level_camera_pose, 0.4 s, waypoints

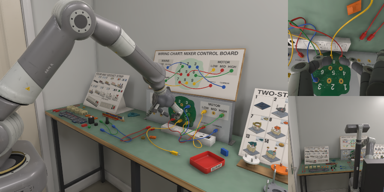R 136 321 942, 33 85 41, -77 0 63, 19, tips 0 -23 158, 30 125 157, 0 19 160, -30 124 157. Base. Camera 416, 0 22 98, 100 1 0
R534580486533585541423500563019t500500500i500500500m500500500r500500500 B500500500

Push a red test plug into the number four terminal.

R516576487533585541424499565017t500502500
